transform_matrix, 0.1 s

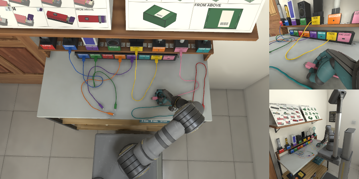R 387 -111 -1, -13 72 -69, 98 18 0, 6, tips 15 25 91, 15 50 92, 5 37 56. Base. Camera 86 -4 1145, 29 1 -96, 2 -100 0
matrix: -0.122 0.984 -0.131 0.387 0.674 0.178 0.717 -0.111 0.728 -0.001 -0.685 -0.001; gripper: 0.006; thumb: 0.015 0.025 0.091; index: 0.015 0.050 0.092; middle: 0.005 0.037 0.056
base: 0.000 0.000 0.000

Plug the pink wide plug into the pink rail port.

matrix: -0.105 0.988 -0.116 0.389 0.677 0.157 0.719 -0.112 0.728 -0.003 -0.685 0.026; gripper: 0.000; thumb: 0.017 0.046 0.079; index: 0.019 0.031 0.078; middle: 0.005 0.037 0.055
